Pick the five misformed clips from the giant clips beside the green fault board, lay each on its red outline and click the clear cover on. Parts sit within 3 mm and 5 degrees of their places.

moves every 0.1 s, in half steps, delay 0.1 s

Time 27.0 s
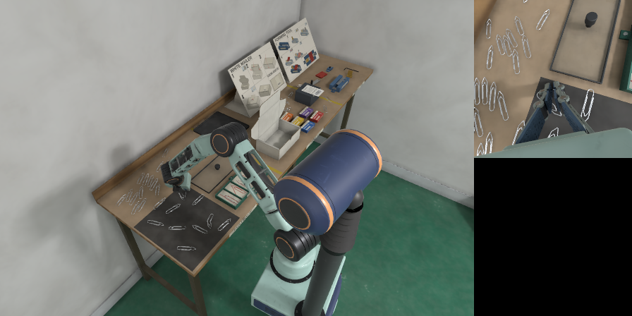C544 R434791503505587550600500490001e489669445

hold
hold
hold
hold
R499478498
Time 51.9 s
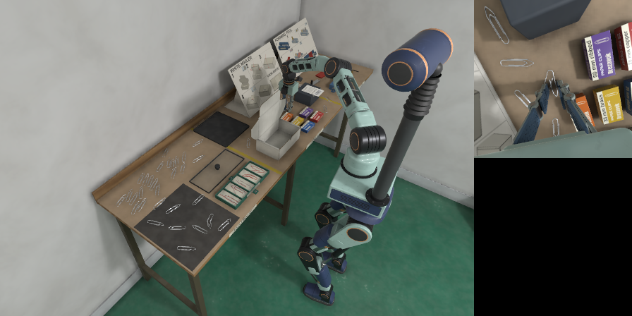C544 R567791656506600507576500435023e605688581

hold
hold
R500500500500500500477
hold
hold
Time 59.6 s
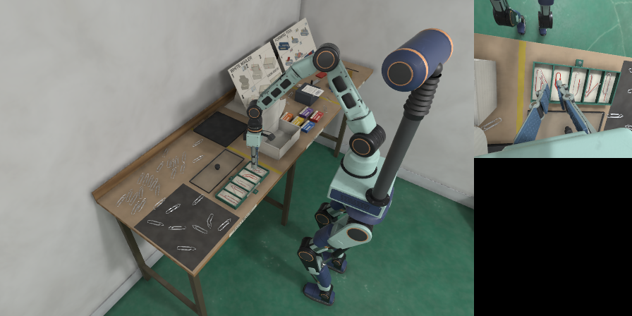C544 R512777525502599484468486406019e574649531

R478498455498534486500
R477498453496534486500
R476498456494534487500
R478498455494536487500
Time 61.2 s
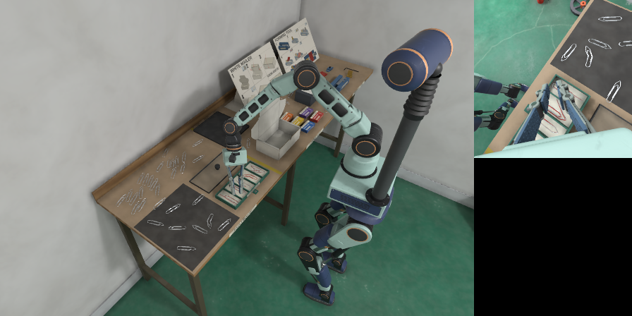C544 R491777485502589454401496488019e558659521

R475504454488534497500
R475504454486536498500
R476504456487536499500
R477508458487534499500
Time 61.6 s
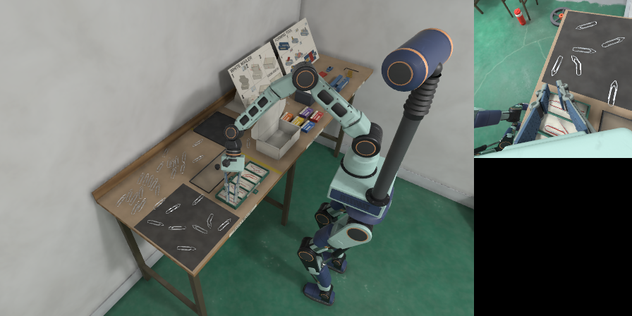C544 R486778474491584447401499515019e557661522

R478512462487530501500
R484512470490524502500
R490508478494518501500
R493502490
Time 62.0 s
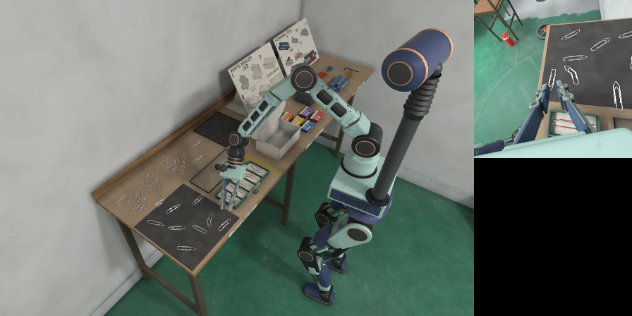C544 R481780467479579443407500536019e556662523

R498500496498502501500
hold
hold
R485506500500500500492
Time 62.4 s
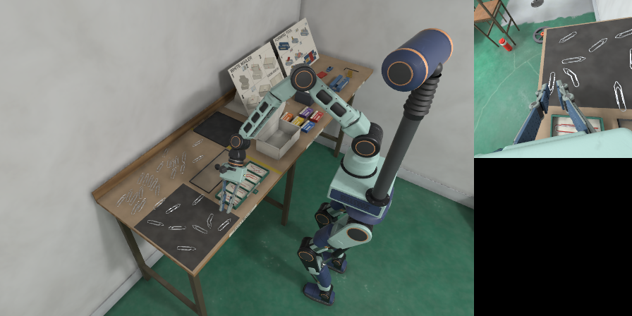C544 R481781466477579443408500538019e556663523

R467516500
R448526497
R439532497
R450534496501500502500
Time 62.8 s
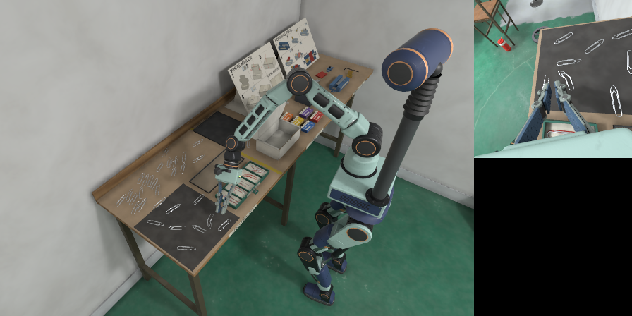C544 R472784465477579443407501538011e549671521

R464534499
R480526500
R494518501
R500508500
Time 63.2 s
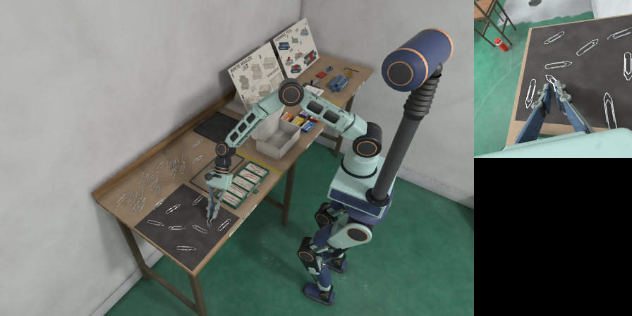C544 R466791465477579443407500537011e545677520

hold
hold
R500502500500500500488
hold
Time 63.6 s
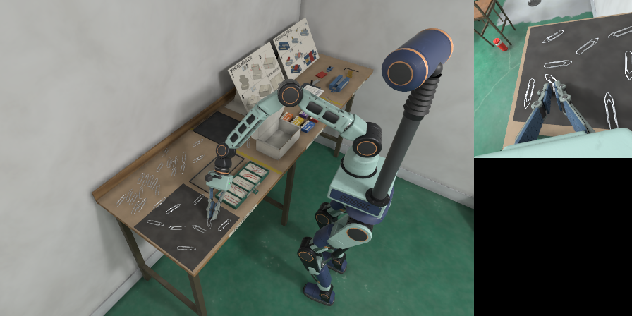C544 R466792465477579443407500538011e545677520

hold
hold
hold
hold
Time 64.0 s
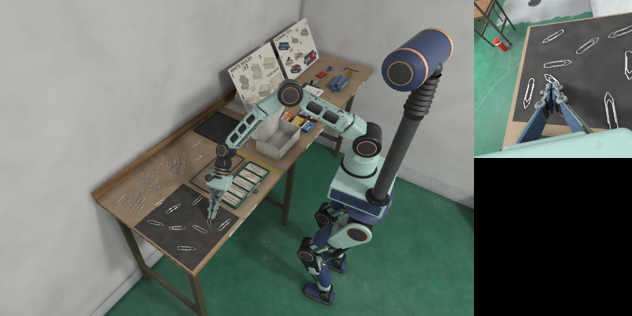C544 R466792465477579443407500538000e545677520

hold
hold
R500478500
R502458504500504500500
R511450515500514500500
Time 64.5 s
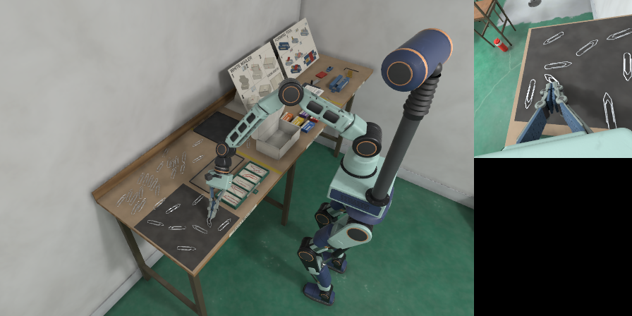C544 R466787465476579443408500539000e547674519

R520454524500524500500
R526470532499530498500
R529486535499534498500
R529496535500534500500
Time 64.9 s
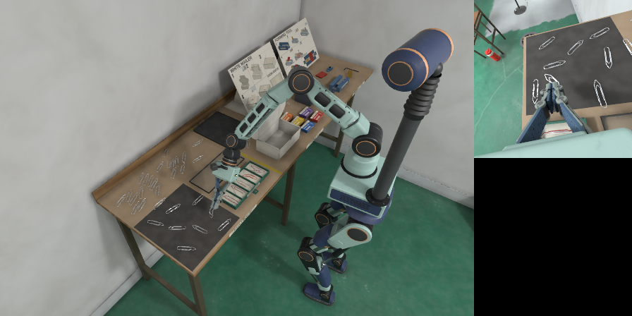C544 R471781472464579450419500559000e556663523

R530496537500534500500
R530496537499536498500
R530496537499536498500
R530496537502536499500
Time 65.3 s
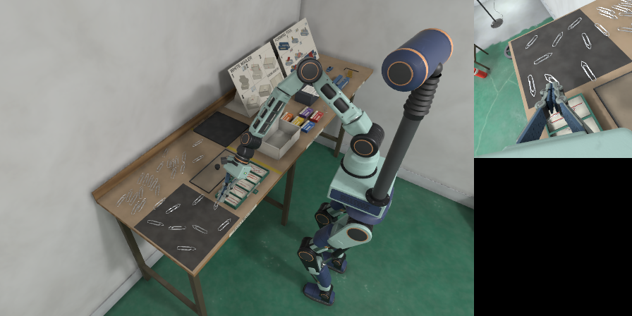C544 R478780480452579462438500578000e564659533

R533496538502534499500
R530496537500534500500
R530496537498536501500
R528496538500536500500
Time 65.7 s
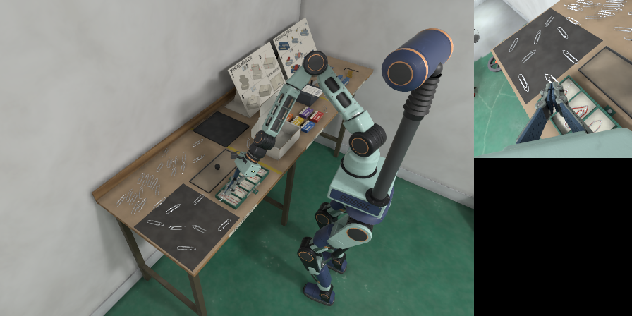C544 R485779488443579476461500592000e571663548

R530498537500536500500
R530500537499536498500
R531500539500536500500
R533502538500536500500
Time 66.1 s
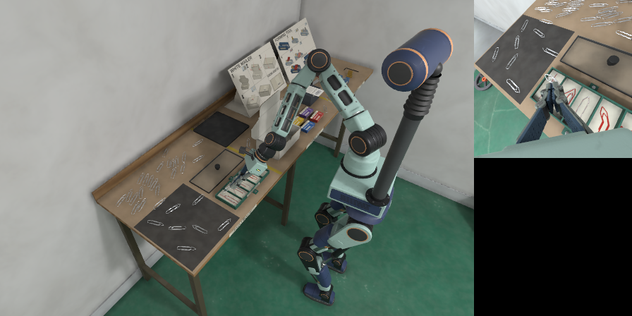C544 R492778497439579492488500599000e575665553

R532502536500536500500
R530502537501536497500
R530502537501536497500
R532502536502536499500
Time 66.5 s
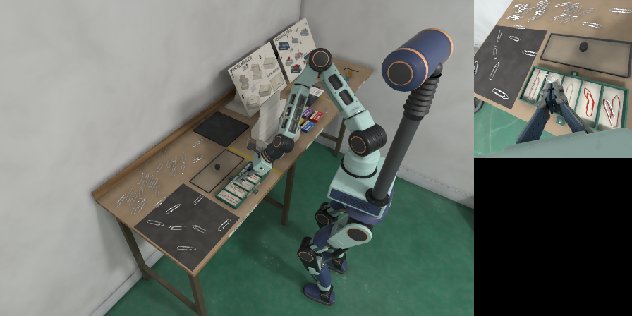C544 R499779505439579509516500599000e576664554

R533504538500536500500
R530506537500536500500
R532508536502536499500
R530510532501534497500
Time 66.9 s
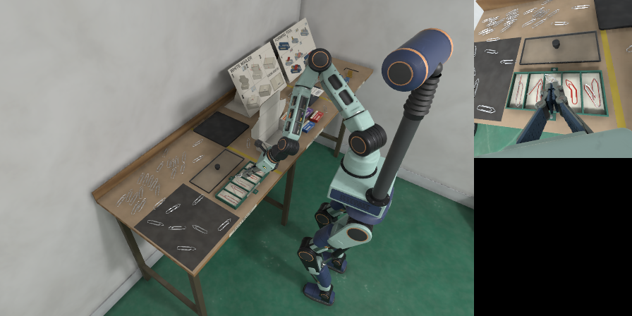C544 R506780513444579526542500591000e574665553

R528512533499532498500
R521512528500526500500
R515508518502516499500
R507504506502508499500
